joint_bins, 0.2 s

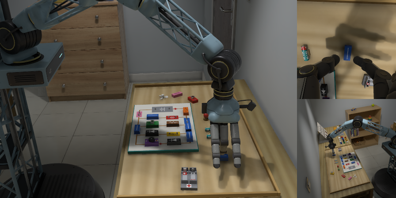R joints 28 60 -4 65 5 55 61, 802 -426 68, 0 1 -100, -7 -100 -1, 33, tips 0 -29 176, 30 125 157, 0 27 178, -30 125 157. Torso joints 488. Base. Camera 578 -1379 708, -1 90 -43, 100 -2 -6

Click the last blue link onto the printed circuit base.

130 131 133 125 122 128 138 55 128 128 128 128 128 128 128 128 128 128 128 128 127 128 128 128
